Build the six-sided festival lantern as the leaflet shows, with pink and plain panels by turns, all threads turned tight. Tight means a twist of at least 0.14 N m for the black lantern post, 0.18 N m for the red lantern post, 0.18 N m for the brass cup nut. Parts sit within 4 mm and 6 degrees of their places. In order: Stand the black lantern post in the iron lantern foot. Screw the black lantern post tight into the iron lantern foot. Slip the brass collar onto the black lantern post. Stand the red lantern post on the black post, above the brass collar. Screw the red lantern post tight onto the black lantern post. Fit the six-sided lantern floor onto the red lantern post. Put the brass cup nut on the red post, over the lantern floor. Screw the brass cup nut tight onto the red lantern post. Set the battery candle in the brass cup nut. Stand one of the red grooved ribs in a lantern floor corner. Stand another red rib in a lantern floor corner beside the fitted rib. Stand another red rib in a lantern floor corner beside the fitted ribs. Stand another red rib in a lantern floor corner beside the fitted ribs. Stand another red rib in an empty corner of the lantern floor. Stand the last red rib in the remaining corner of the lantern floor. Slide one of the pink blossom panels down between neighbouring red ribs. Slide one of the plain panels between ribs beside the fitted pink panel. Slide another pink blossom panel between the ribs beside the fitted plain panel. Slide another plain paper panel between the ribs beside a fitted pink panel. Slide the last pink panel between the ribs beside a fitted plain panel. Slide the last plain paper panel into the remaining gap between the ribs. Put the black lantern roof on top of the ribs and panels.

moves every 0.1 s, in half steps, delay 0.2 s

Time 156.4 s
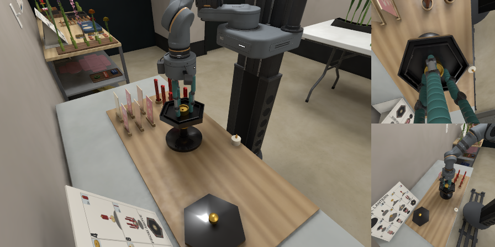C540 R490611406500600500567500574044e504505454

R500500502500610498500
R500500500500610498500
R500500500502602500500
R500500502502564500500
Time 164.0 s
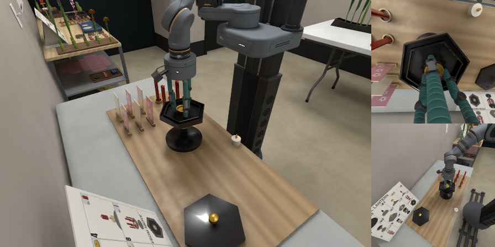C540 R490611406500600500597500476044e504506454

hold
hold
R500500500500500500507
hold
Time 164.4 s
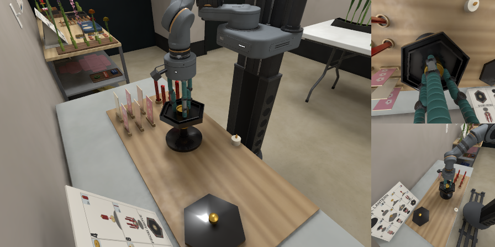C540 R490611406500600500597500475044e504508455

hold
hold
R500500500500492500500
R500500500500454500500
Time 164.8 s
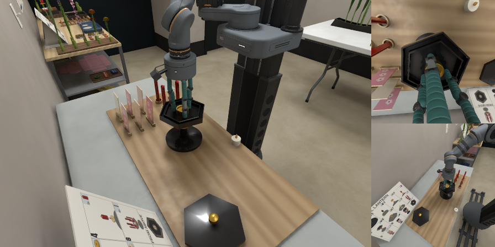C540 R490611406500600500597500475051e504508455

R500500500500414500500
R500500500500394500500
R500500500500392500500
R500500500500392500500
